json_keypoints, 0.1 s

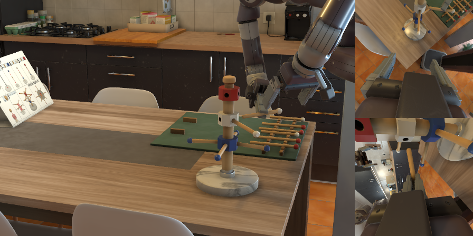R 351 -167 963, 27 88 -40, 7 -43 -90, 11. L 454 180 1099, 5 -62 -79, -100 -8 0, 94. Base. Camera 1072 1366 1445, -26 -92 -29, -96 27 -1
{"right": {"points": [318.8, -272.0, 1010.4, 349.9, -160.2, 976.5, 352.1, -173.3, 948.9]}, "left": {"points": [447.4, 253.8, 1193.1, 396.9, 175.2, 1098.6, 510.5, 184.6, 1098.9]}, "base": [0.0, 0.0, 0.000]}

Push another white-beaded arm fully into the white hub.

{"right": {"points": [329.6, -267.6, 1010.5, 361.1, -157.4, 973.8, 362.7, -165.7, 955.6]}, "left": {"points": [447.1, 253.7, 1193.1, 396.7, 175.0, 1098.7, 510.3, 184.4, 1099.0]}}
